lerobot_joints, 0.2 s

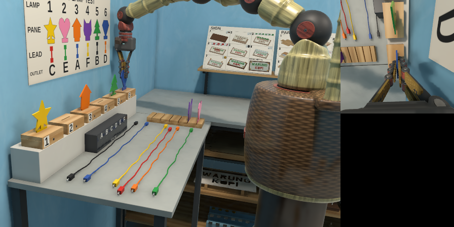R joints 22 63 9 39 0 68 67, 808 -307 212, 1 0 -100, 100 2 1, 3. Torso joints 342. Base. Camera 206 1171 471, 23 -94 -27, -97 -25 6
{"j1.pos": 21.6, "j2.pos": 62.8, "j3.pos": 9.0, "j4.pos": 39.3, "j5.pos": 0.0, "j6.pos": 67.9, "j7.pos": 67.4, "grip.pos": 2, "t1.pos": 342.2, "forward.pos": 0.0, "left.pos": 0.0, "turn_left.pos": 0.0}

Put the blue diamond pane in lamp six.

{"j1.pos": 21.6, "j2.pos": 62.7, "j3.pos": 9.2, "j4.pos": 39.6, "j5.pos": 0.0, "j6.pos": 67.3, "j7.pos": 67.4, "grip.pos": 0, "t1.pos": 342.2, "forward.pos": 0.0, "left.pos": 0.0, "turn_left.pos": 0.0}
